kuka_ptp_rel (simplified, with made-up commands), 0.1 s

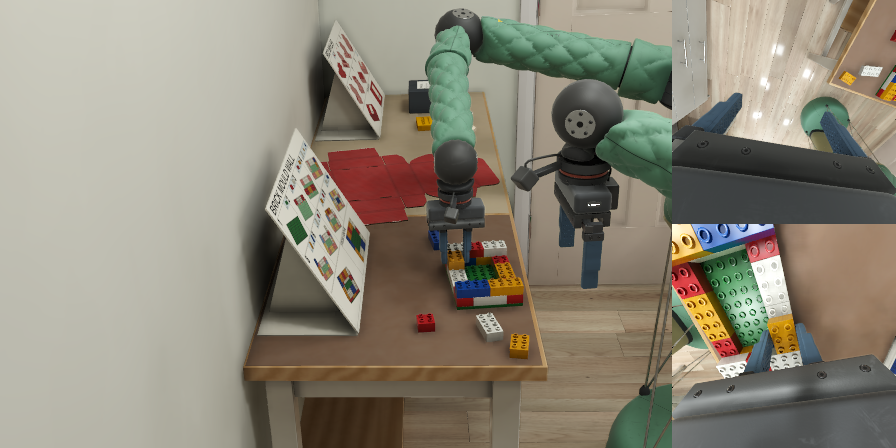R joints 104 19 -107 108 -82 74 -5, 662 93 46, 0 0 -100, 100 1 0, 34. L joints 120 86 -92 111 -78 115 -153, 561 612 311, 0 0 -100, 0 -100 0, 110. Torso joints 486. Camera 870 1673 894, 2 -90 -43, -100 1 -6

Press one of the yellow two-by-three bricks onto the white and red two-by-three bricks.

R: PTP_REL {A1 0.02, A2 0.02, A3 0.00, A4 0.06, A5 -0.02, A6 -0.01, A7 0.05}
R: GRIP(43.5)
L: PTP_REL {A1 0.02, A2 0.04, A3 0.02, A4 0.05, A5 0.01, A6 0.01, A7 0.02}
